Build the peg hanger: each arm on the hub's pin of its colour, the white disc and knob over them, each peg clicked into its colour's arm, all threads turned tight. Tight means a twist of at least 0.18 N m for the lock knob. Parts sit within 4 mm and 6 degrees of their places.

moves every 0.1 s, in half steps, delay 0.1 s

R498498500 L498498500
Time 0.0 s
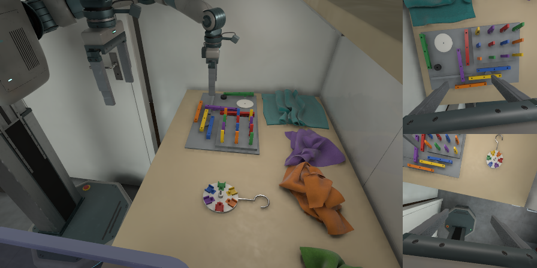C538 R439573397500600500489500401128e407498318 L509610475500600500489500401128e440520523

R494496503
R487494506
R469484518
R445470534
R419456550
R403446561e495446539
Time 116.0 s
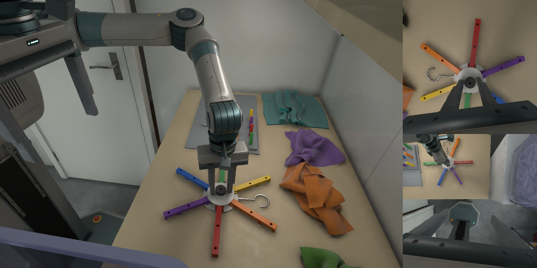C538 R436560332500600500468500405128e408483252 L510639359500600500403500476042e486541434

L496498501500346498500e500500498
L496498501498346500500
L498498500498346500500e501500494
L498498500498346500500
L498498500500346500500e501494492
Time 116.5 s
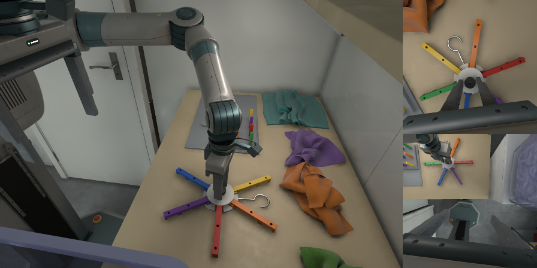C538 R436560332500600500468500405128e408484252 L510639359500600500474500403042e486540435

L498498500500346500500
L498498498500352500500
L498498500500392500500
L498498500500438500500
hold
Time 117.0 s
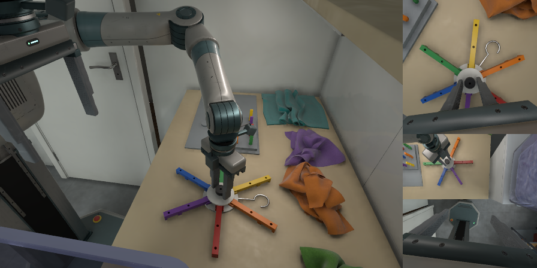C538 R436560332500600500468500405128e408484252 L510639359500600500563500422042e486540434

hold
hold
hold
L498498500500500500460
L498498500500500500460
L498498500500500500466
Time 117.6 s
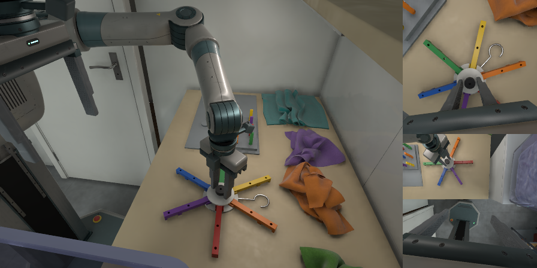C538 R436560332500600500468500405128e408484252 L510639359500600500568500426034e486540434

hold
L498500500500508498500e501496494
L498504500500548500500e499502496
L498510500500594500500
L498512500500628500500e500516498
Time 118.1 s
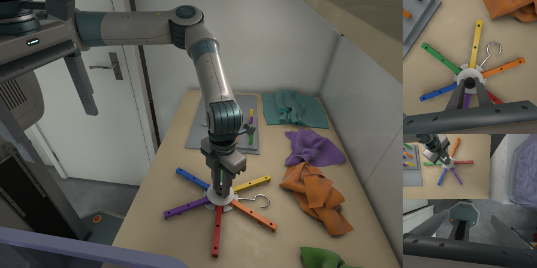C538 R436560332500600500468500405128e408484252 L510639359500600500558500419030e486539434

L496512501500646500500e500516498
L496512501500652500500e500514498
L496512501500654500500e500512498
L496512503500656500500e500512498
L496512503502656500500e499510496
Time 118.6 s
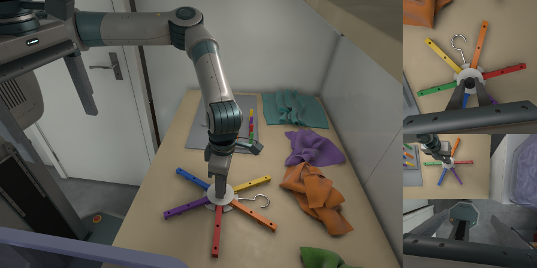C538 R436560332500600500468500405128e408484252 L510639358500600500464500407029e486540434

L496512503502656500500e499510496
L496512503502656500500e499510496
L498512502502656500500e499512496
L498512502502656500500e499512496
L498512502502656498500e500514498
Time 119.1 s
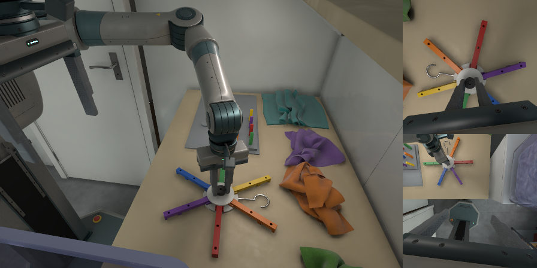C538 R436560332500600500468500405128e409483252 L510639358500600500401500487029e486540434

L498512502502656498500e500512498
L498512502500656498500e500514500
L498512502500656498500e500508498
L498512502500654498500
L498512502500654498500
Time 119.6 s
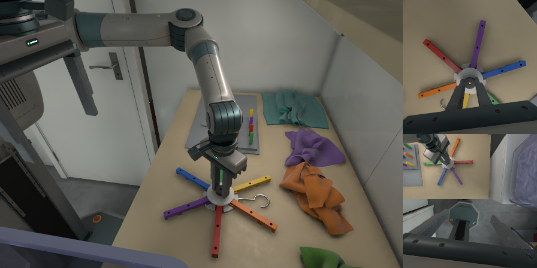C538 R436560332500600500468500405128e408484252 L510639358500600500440500580029e486541434

L500512502500656498500
L500512502500656498500e500508498
L500512502500648498500
L500512502500608498500
L500510502500562498500
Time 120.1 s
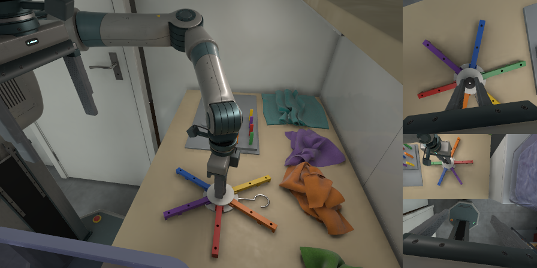C538 R436560332500600500468500405128e409483252 L510639359500600500539500592029e486542434

L500504500
L500498500500502498513
L500496500500456498500
L498496500500408498500e500500500
L496494501500372498500
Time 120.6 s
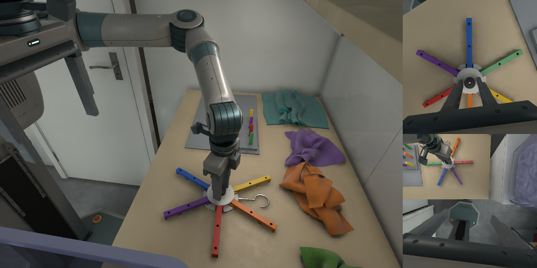C538 R437560332500600500468500405128e408483252 L510640358500600500537500593042e486542434

L496494503498356500500e501498496
L496496503498348500500
L498498502498346500500
L498500500500346500500e501500492
L498500500500346500500
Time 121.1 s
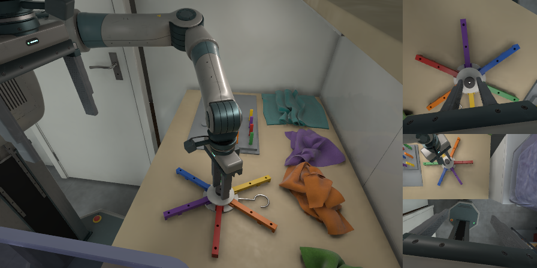C538 R436560332500600500468500405128e408484252 L510639359500600500449501586042e486541435

L498498498500346500500e500494490
L498498500500344500500
L498498500500346500500
L498500500500346500500e501502492
L498498500500346500500
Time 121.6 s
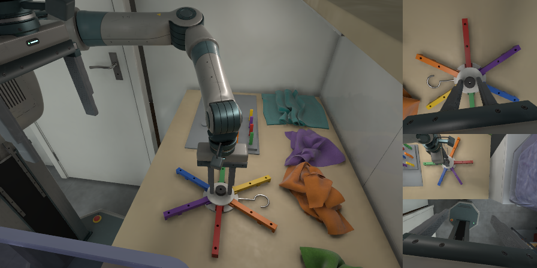C538 R436560332500600500468500405128e409483252 L510639359500600500400500497042e486540434

L498498500500344500500e501496492
L498496500498344500500
L498496500498346500500
L498498500500346500500e501498492
L496498501500346500500
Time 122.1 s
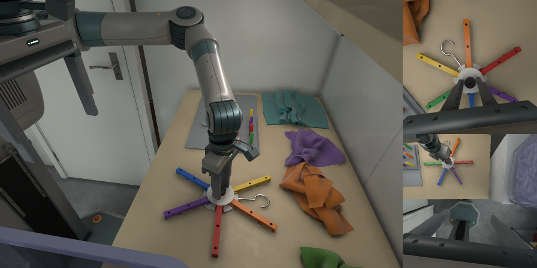C538 R436560332500600500468500405128e408484252 L510639359500600500454500411042e486540434

L498498500500346500500
L498498500500346500500e501498494
L498498500500354500500
L498498500500392500500
hold
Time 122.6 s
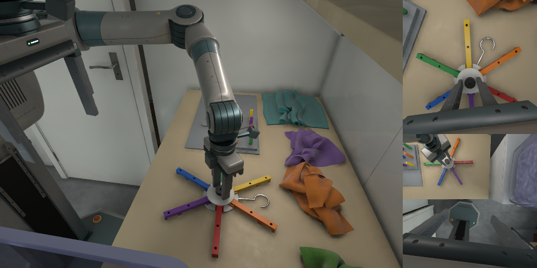C538 R436560332500600500468500405128e408484252 L510639359500600500553500415042e486539434

hold
hold
hold
hold
L498498500500500498460
L498498500500500498460
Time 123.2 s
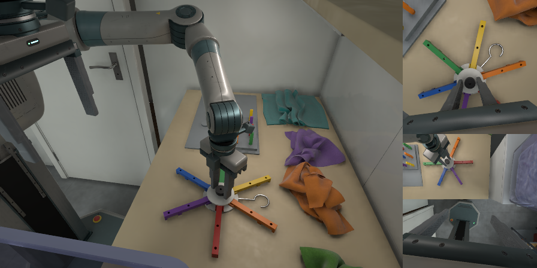C538 R436560332500600500468500405128e408484252 L510639359500600500567500426042e486539433

L498498500500500500469
hold
L498500500500506500500
L498504500500546500500e501502494
L498510500500592500500
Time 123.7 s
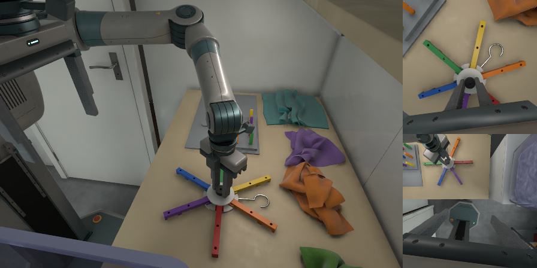C538 R436560332500600500468500405128e408484252 L510639359500600500566500425031e486539433

L498512500500630500500
L496512501500646500500e500514498
L496512501500652500500e500516498
L496512501500654500500e500510498
L496512503500656500500e500514500
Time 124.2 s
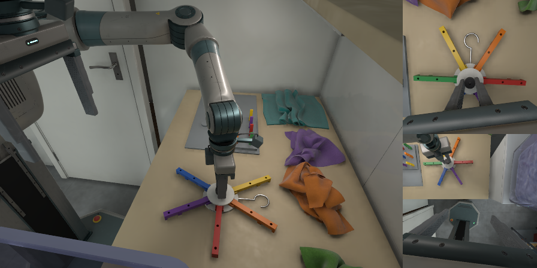C538 R436560332500600500468500405128e409483252 L510639359500600500485500401031e486539434

L496512503500656500500e500516500
L496512503500636500500e501514494
L496512503502606500500
L496512503502578500500
L498512502502562500500
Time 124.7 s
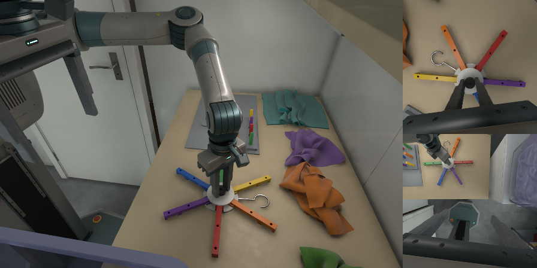C538 R436560332500600500468500405128e408484252 L510639358500600500415500448031e486540434

L498512502500554500500
L498512502500552500500
L498512502500560500500
L498512502500590500500e500510498
L498512502502620500500e499508496
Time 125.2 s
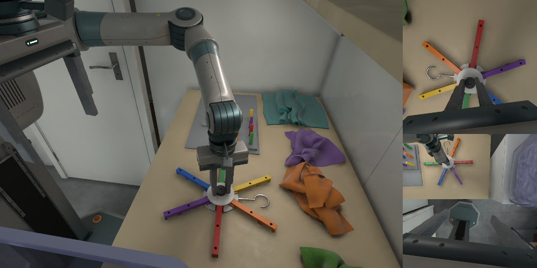C538 R436560332500600500468500405128e408484252 L510639358500600500401500485031e486541434

L498512502502640500500e499508496
L498512502502644500500e499510496
L498512502500622500500e500512498
L498512502500594500500e500512498
L498512502500570500500e500512498
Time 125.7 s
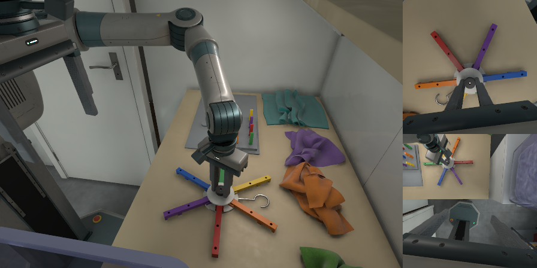C538 R436560332500600500468500405128e408484252 L510639358500600500424500565031e486541434

L498512502500558500500e500510498
L498512502500552500500e500510498
L498512502500552500500e500510498
L498512502500572500500e500510498
L498512502500602500500e500512498
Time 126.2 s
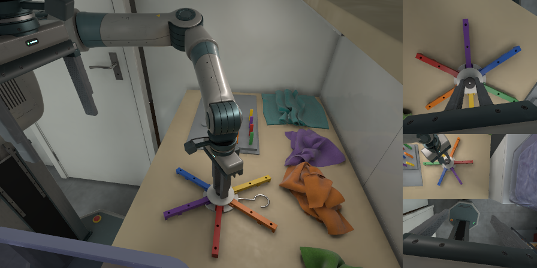C538 R436560332500600500468500405128e408484252 L510639358500600500458500591031e486541434

L500512502500630498500e500508498
L500512502500646498500e500510498
L500512502500630498500e500510498
L500512502500588500500
L500510500500546500500
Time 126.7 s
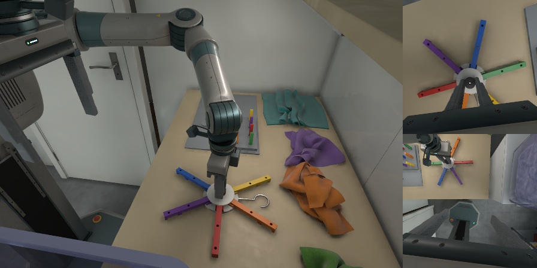C538 R436560332500600500468500405128e408484252 L510639359500600500537500593031e486541434

hold
L498506500
L498504500
L498502500
L498500500
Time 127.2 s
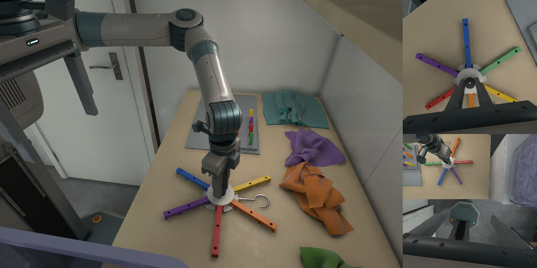C538 R436560332500600500468500405128e408484252 L510639359500600500555500584031e486541435

L498498500500478500512
L498498500500434500500
L498498500500390500500e501498492
L498496500500364500500
L498496500500352500500
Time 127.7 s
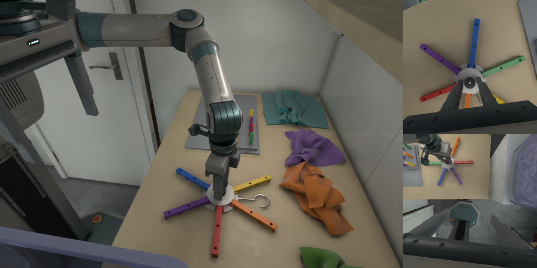C538 R436560332500600500468500405128e408483252 L510639359500600500530500595043e486541435

Re502504500 L498498500500348500500e501500494
L498500502500346500500
L498498500500346500500
L498498500500346500500e501498492
L498498500500346500500
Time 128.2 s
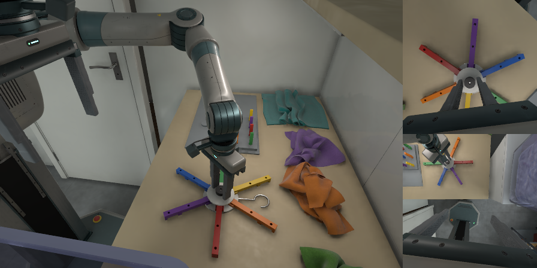C538 R436560332500600500468500405128e408483252 L510639359500600500434500575043e486541435

L498498500500344500500
L496498501500344500500e501498492
L498498500500344500500
L498498500500346500500e501496492
L498498500500346500500
